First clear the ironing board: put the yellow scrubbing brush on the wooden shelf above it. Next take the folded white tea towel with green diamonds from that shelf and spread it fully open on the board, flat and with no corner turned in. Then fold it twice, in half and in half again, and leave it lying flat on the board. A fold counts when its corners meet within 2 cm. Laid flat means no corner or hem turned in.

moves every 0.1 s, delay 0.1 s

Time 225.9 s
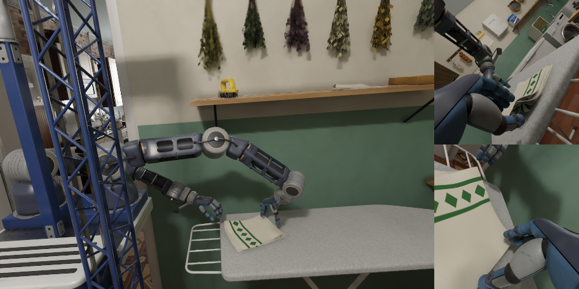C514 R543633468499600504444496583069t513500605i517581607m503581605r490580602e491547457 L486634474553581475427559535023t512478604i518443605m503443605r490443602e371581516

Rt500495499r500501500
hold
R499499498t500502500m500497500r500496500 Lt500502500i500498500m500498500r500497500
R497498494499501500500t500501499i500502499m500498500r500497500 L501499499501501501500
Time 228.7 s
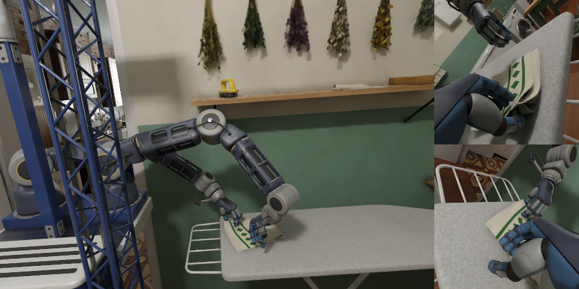C514 R524630424497600491453507588027t512520604i518559605m503559605r490560602e491532446 L504641471519597484424525560026t512480604i518441605m503441605r490440602e411558488

hold
hold
L499499500t500495500i500506500m500505500r500505500
L498498500
L497498501t500495500i500506500m500505500r500505500
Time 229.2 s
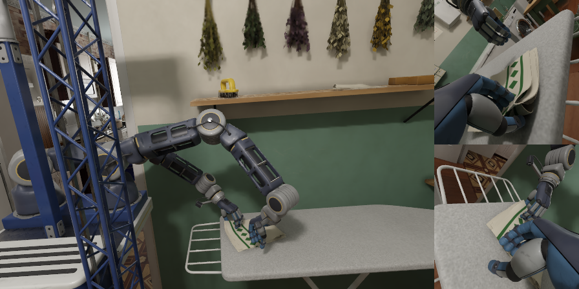C514 R523630424497600491453507588027t512520604i518559605m503559605r490560602e491532446 L504642470519597484424525560022t512478604i518444606m503443605r490443602e410558488

Lt500496500i500506500m500505500r500505500
L498499501t500496500i500506500m500505500r500505500
L497499502t500496500m500506500r500505500
L497499502t500496500i500504499r500504500
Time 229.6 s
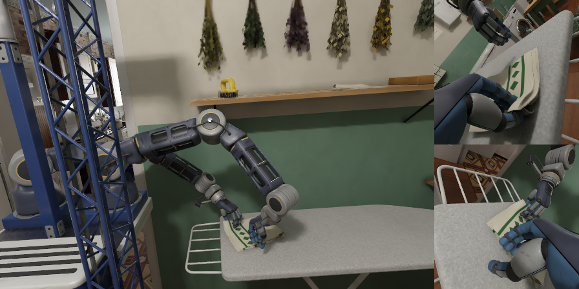C514 R523630424497600491453507588027t512520604i518559605m503559605r490560602e491532446 L504642471519597484424525560011t512473604i518450606m503449606r490449602e410557489

Lt500498499i500504499m500502499r500508500
L498499500t501493498i500507498m500503498r500508500
Lt501488496i499510497m500504498
Lt501487496m500504499
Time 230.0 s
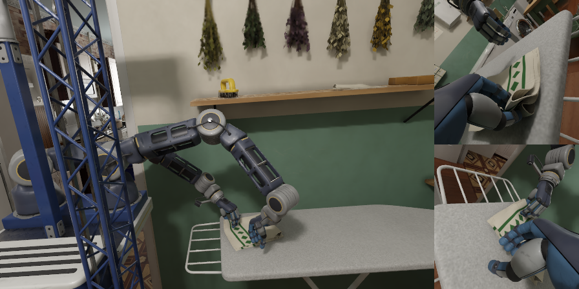C514 R523630424497600491453507588027t512520604i518559605m503559605r490560602e491532446 L503642471519597484424525560007t512471604i518452606m503452605r489455603e410557489

Li499509497
hold
Lt502488496i499509497r500503499
Lt502489496
Lt502490497
L499499500t502491498i500508498r501504498
L499498500t502492498i500507498
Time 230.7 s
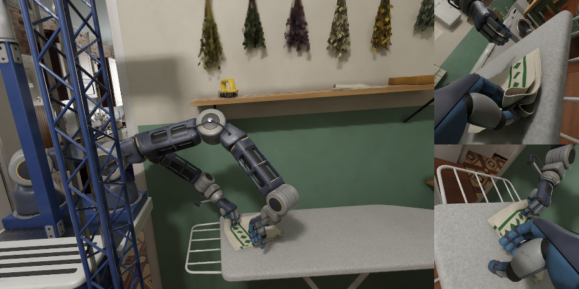C514 R523630424497600491453507588027t512520604i518559605m503559605r490560602e491532446 L503642472519597484424525560003t511470604i517454606m503454604r489456603e410557489

L499496501499500499500t502493498r501503499
L499495501499500498500t502494498i500506498
L499495501499500498500t501496499i500505498
L500494501498500498500m500500501
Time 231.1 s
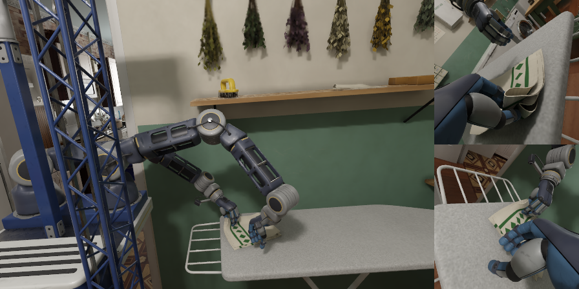C514 R523630424497600491453507588027t512520604i518559605m503559605r490560602e491532446 L503641472521596483425527560002t512470604i518454606m503455604r489458603e409557491

L499495501498500498500t501497500i500504499m500499501
L499495501499500497500
L500494501499500497500t501497499
L499494501498500498500
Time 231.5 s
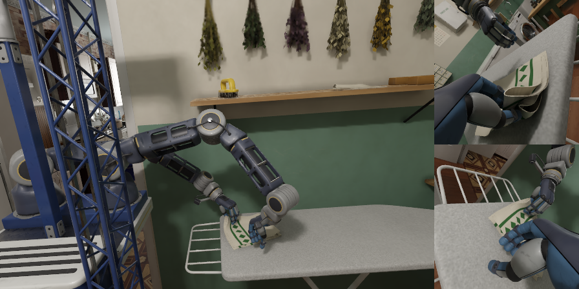C514 R523630424497600491453507588027t512520604i518559605m503559605r490560602e491532446 L503639473524595481425531559003t512470605i518454606m503455605r490458603e407557492

L499495501m500501500
L499497500499500499500
hold
L499499499
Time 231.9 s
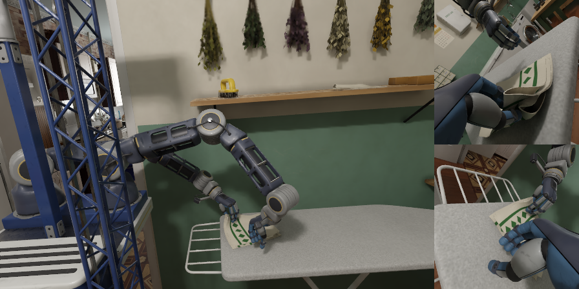C514 R523630424497600491453507588027t512520604i518559605m503559605r490560602e491532446 L504637474526594479426533558003t512471605i518455606m503455605r490458603e406558494

hold
hold
L499500500500500499500
L499501502499501497500
L499502503497501497500
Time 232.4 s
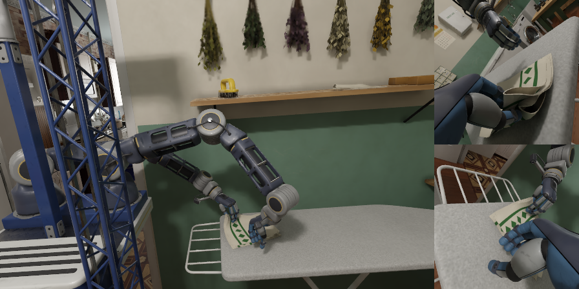C514 R523630424497600491453507588027t512520604i518559605m503559605r490560602e491532446 L504638474527594479427535558003t512471605i518455606m503455605r490458603e406558494

L499502502497501497500
L499501502498500496500
L498502503498500496500
L499501503497501497500t500497500
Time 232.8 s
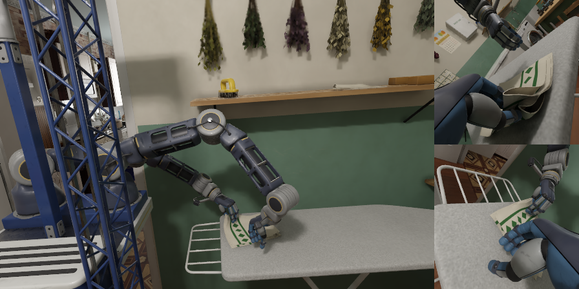C514 R523630424497600491453507588027t512520604i518559605m503559605r490560602e491532446 L504639476533591474430542557003t512471605i518455606m503455605r490458603e404564496

L499502501497501497500
L499501501497500496500
L499501502497500496500
L499502501498500497500
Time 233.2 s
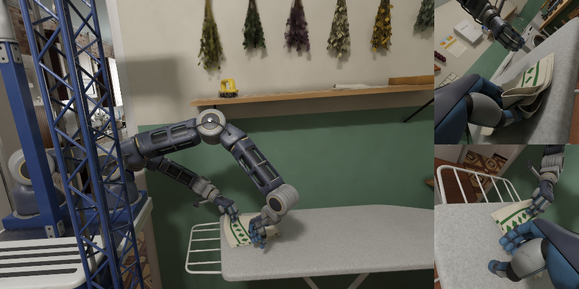C514 R523630424497600491453507588027t512520604i518559605m503559605r490560602e491532446 L504640476536588470432547556003t512471605i518455606m503455605r490459603e403567496

L500501501498500497500
L500501501497500497500
L499501501497500497500
L499501500498500497500
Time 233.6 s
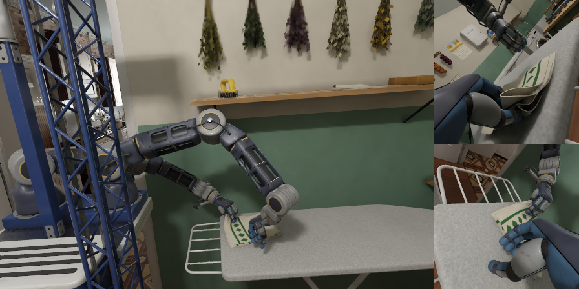C514 R523630424497600491453507588027t512520604i518559605m503559605r490560602e491532446 L504641477540585467434552554003t512471605i518455606m503455605r490459603e402572496

L499501501498500497500
hold
L499500499
hold
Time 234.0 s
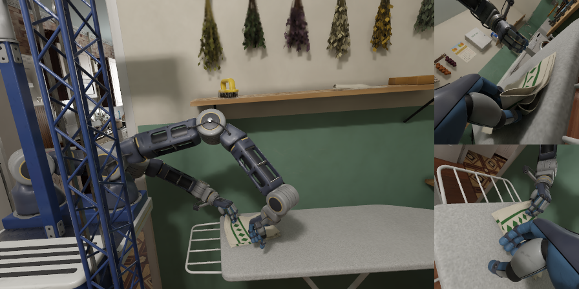C514 R523630424497600491453507588027t512520604i518559605m503559605r490560602e491532446 L504641477543583465436556553003t512471605i518455606m503455605r490459603e402575495

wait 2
L500499498
L501498498t501500499i500499500m500496500r499496500
L501497498t500506499i500490500m500489500r499488500
L500497499t500510499i500484500m500487500r500485500
L499498501t500510500m500488500r500485500
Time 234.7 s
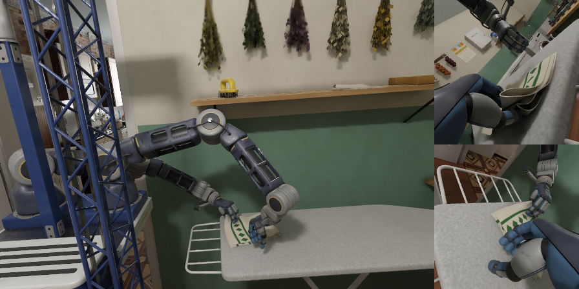C514 R523630424497600491453507588027t512520604i518559605m503559605r490560602e491532446 L505641477543583465436555553007t512472605i518453606m503451605r489454602e402575495

L499499504i500492499r501491500
L498498505r500495500
L496496505
L496495507
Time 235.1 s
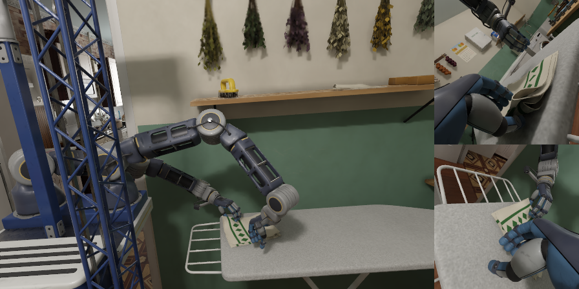C514 R523630424497600491453507588027t512520604i518559605m503559605r490560602e491532446 L505641479543583465436555553029t512481605i518440605m503440605r489440603e402575495

L496494508
L495493509
L495493509
L495493509
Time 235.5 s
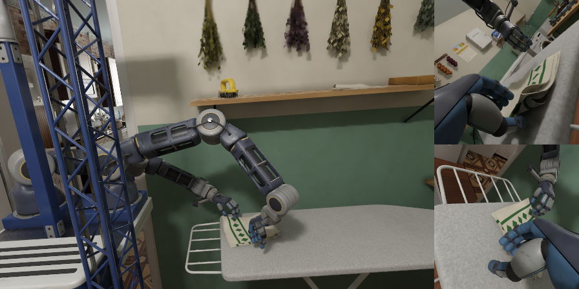C514 R523630424497600491453507588027t512520604i518559605m503559605r490560602e491532446 L503638483543583465436555553030t512482605i518439605m503439605r489439603e400573498

L495492507
L496493505
L497496503
L498497501
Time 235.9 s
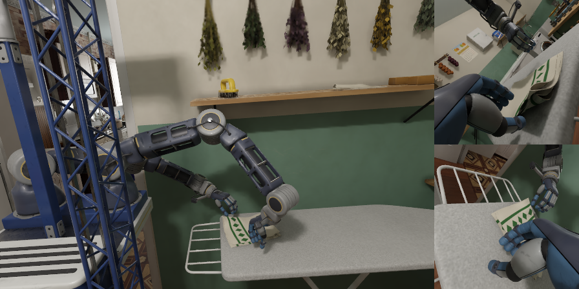C514 R523630424497600491453507588027t512520604i518559605m503559605r490560602e491532446 L501636486543583465436555553030t512482605i518439605m503439605r489439603e399571499

hold
hold
hold
L498492496
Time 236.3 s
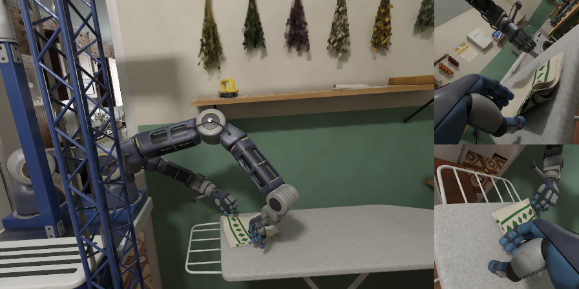C514 R523630424497600491453507588027t512520604i518559605m503559605r490560602e491532446 L501636486543583465436555553030t512482605i518439605m503439605r489439603e399571500

L496485492499500499500
L497483484
L499487477e498484505
L500495477
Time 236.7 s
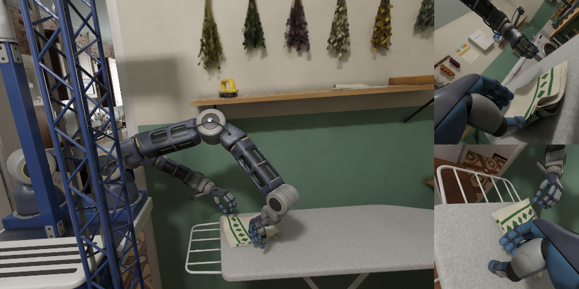C514 R523630424497600491453507588027t512520604i518559605m503559605r490560602e491532446 L501630480544583464436556553030t512482605i518439605m503439605r489439603e397564503

L499505482
L499509491
L498510498
L498510502
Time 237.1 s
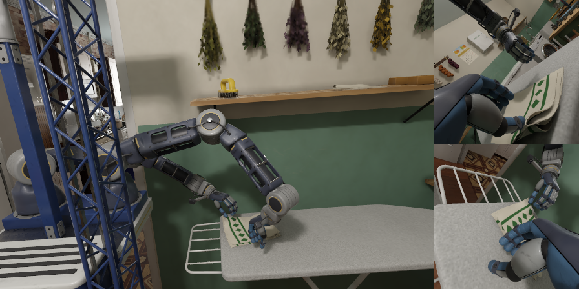C514 R523630424497600491453507588027t512520604i518559605m503559605r490560602e491532446 L501633476544583464436556553030t512482605i518439605m503439605r489439603e397566503

L498509503
L498507502
L498507502
L498508501
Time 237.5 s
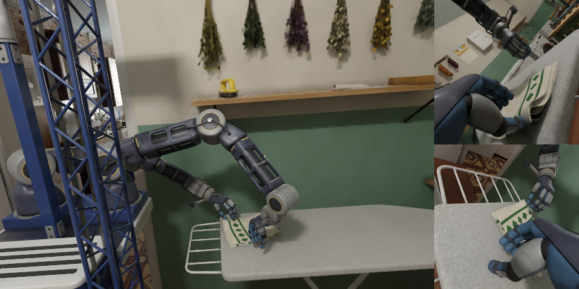C514 R523630424497600491453507588027t512520604i518559605m503559605r490560602e491532446 L500637478543583464436556553030t512482605i518439605m503439605r489439603e397569502

L498507501
hold
L499500499
hold
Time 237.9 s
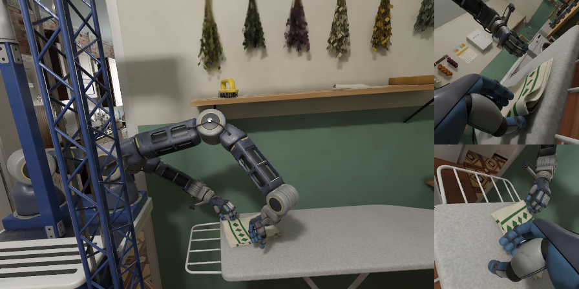C514 R523630424497600491453507588027t512520604i518559605m503559605r490560602e491532446 L500640478543583464436556553030t512482605i518439605m503439605r489439603e398572501

hold
R500500503500503500500
R502502509500506500500
R505505516500510500500
R507507521500513500500
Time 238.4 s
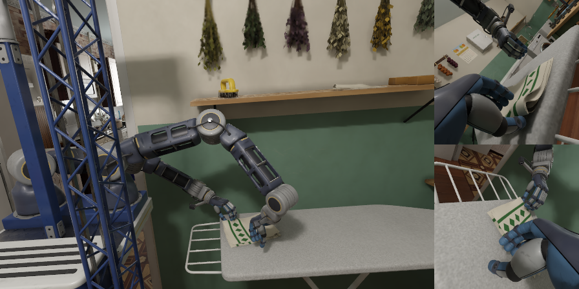C514 R524631427496600491459507591027t512520604i518559605m503559605r490560602e490532446 L500640478543583464436556553030t512482605i518439605m503439605r489439603e398572501

R507508523500515500500
R507508521500514500500
R506509518500510500500
R505510515500506500500
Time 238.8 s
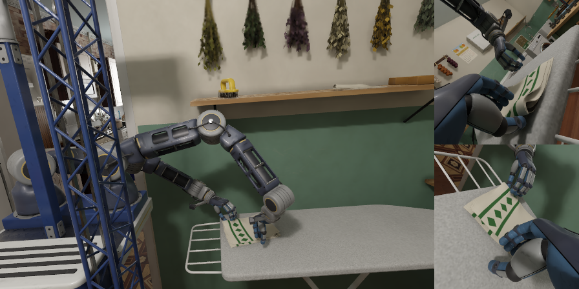C514 R528635437494599491479507597027t512520604i518559605m503559605r490560602e490533450 L500640478543583464436556553030t512482605i518439605m503439605r489439603e398572501

R504511511500503500500
R503511508
R501506504
R499501500500500499500
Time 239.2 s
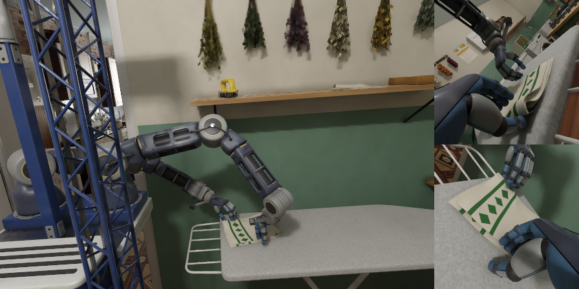C514 R529640442493599491483507598027t512520604i518559605m503559605r490560602e491537453 L500640478543583464436556553030t512482605i518439605m503439605r489439603e398572501

R499499499
hold
hold
R499502498
R499504498
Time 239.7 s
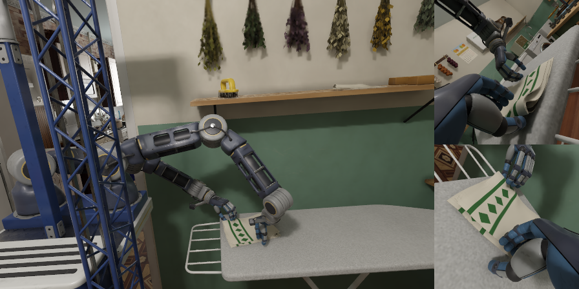C514 R529641442494599491483508598027t512520604i518559605m503559605r490560602e491537453 L500640478543583464436556553030t512482605i518439605m503439605r489439603e398572501

R499503498
hold
R499500499
R499500499
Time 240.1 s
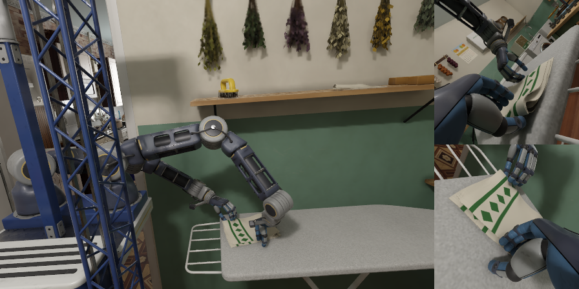C514 R529642442494599491483507598027t512520604i518559605m503559605r490560602e491538452 L500640478543583464436556553030t512482605i518439605m503439605r489439603e398572501

R499500499
hold
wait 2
R501499499
R502500500
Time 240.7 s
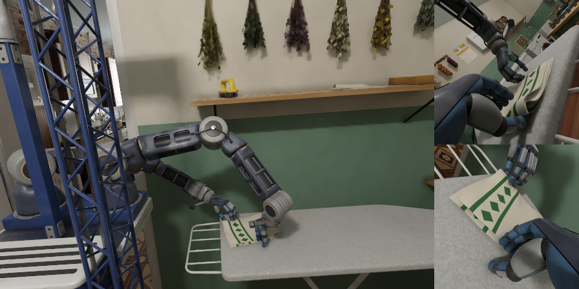C514 R529643442494599491483507598027t512520604i518559605m503559605r490560602e491538452 L500640478543583464436556553030t512482605i518439605m503439605r489439603e398572501

R503501500
R503501500
R503501500
R503501500
